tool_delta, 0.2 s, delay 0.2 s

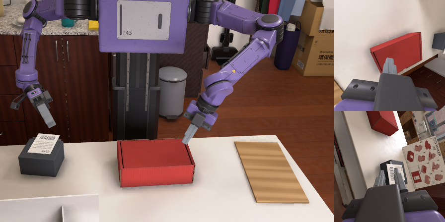R -370 765 1169, 56 46 -69, -3 -82 -58, 28. L 114 702 1018, -38 92 -7, -89 -34 31, 0. Base. Camera 873, 4 51 86, 100 -7 0

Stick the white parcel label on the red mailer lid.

R474500534 L500500500 B500500500
